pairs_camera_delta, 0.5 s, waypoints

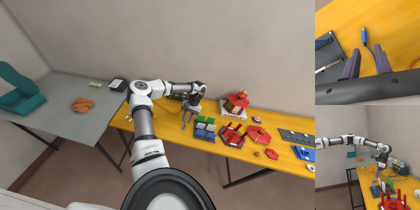R 186 98 735, -20 88 44, -85 -38 36, 28. Camera 653, 0 -69 -72

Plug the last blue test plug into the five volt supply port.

position x=-12 y=+47 z=+10 rotation rx=-0.1 ry=+0.5 rz=+0.2
